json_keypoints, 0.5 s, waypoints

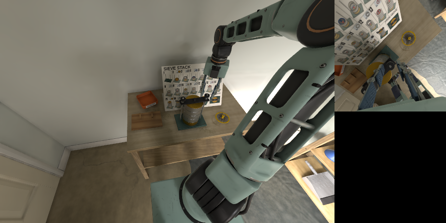R 465 -183 236, 0 0 -100, -51 -86 0, 43. Base. Head -10 50. Camera -4 122 692, 63 -11 -77, -17 -98 0
{"arm": {"points": [464.9, -182.3, 355.5, 481.0, -155.6, 235.4, 448.7, -210.0, 235.7]}, "base": [0.0, 0.0, 0.000], "head": [-0.174, 0.872]}

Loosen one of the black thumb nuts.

{"arm": {"points": [465.2, -182.1, 354.6, 496.6, -179.0, 234.5, 433.1, -185.8, 234.7]}, "base": [-0.2, 0.0, 0.000]}
